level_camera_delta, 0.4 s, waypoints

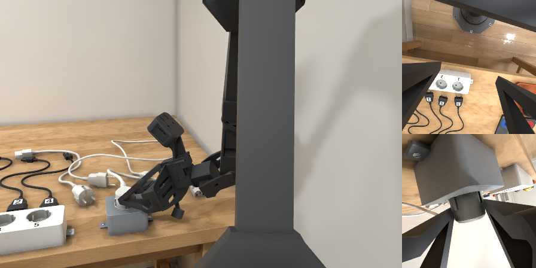R -123 307 556, -87 41 27, -30 -1 -96, 36. L -454 149 322, 0 100 -3, -98 0 -21, 66. Camera 369, 1 33 95, 100 -2 0

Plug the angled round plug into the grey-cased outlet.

R500502500499500500510 L500500500500500500500
